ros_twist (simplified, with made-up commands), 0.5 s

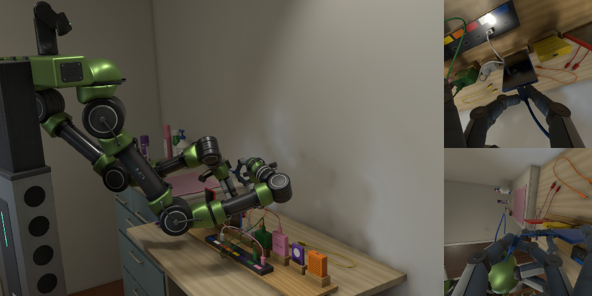R 558 -291 266, 25 92 -31, 8 -34 -94, 46, tips 0 -14 149, 12 96 132, -12 3 144. L 541 -264 183, 37 -15 -92, 59 80 11, 55, tips 0 20 150, 12 -104 128, -12 -2 138. Base. Camera -608 -1476 748, 66 72 -23, 73 -68 -5

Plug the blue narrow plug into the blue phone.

right_twist: {linear: {x: 0.001, y: 0.000, z: 0.000}, angular: {x: 0.00, y: 0.00, z: 0.00}}
right_gripper: {position: 0.031}
right_thumb: {thumb_x: 0.000, thumb_y: 0.000, thumb_z: 0.000}
right_index: {index_x: 0.000, index_y: 0.000, index_z: 0.000}
right_middle: {middle_x: 0.000, middle_y: 0.000, middle_z: 0.000}
left_twist: {linear: {x: 0.001, y: -0.002, z: 0.017}, angular: {x: 0.00, y: -0.01, z: 0.00}}
left_gripper: {position: 0.040}
left_thumb: {thumb_x: 0.000, thumb_y: -0.011, thumb_z: -0.017}
left_index: {index_x: 0.000, index_y: 0.000, index_z: 0.000}
left_middle: {middle_x: 0.000, middle_y: 0.000, middle_z: 0.000}
cmd_vel: {linear: {x: 0.000, y: 0.000}, angular: {z: 0.000}}
